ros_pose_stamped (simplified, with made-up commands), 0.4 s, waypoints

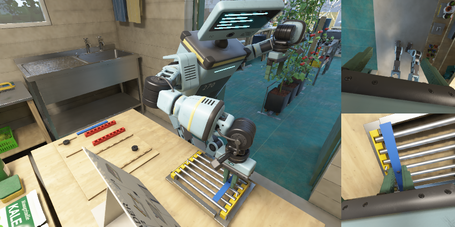R 567 -416 80, -1 0 -100, -99 -16 1, 17. L 352 175 275, 0 0 -100, 0 -100 0, 110. Base. Camera 782 -807 597, -70 50 -51, 59 81 -2
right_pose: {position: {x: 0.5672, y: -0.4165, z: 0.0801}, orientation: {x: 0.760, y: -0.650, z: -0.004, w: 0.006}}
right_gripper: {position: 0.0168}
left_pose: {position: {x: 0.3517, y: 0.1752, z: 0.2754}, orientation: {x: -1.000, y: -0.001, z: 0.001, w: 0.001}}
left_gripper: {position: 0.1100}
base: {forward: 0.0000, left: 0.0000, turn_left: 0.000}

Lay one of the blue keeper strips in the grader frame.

right_pose: {position: {x: 0.5870, y: -0.4128, z: 0.0793}, orientation: {x: 0.760, y: -0.650, z: 0.000, w: 0.001}}
right_gripper: {position: 0.0078}
left_pose: {position: {x: 0.3517, y: 0.1753, z: 0.2751}, orientation: {x: -1.000, y: -0.001, z: 0.002, w: 0.001}}
base: {forward: 0.0000, left: 0.0001, turn_left: 0.000}
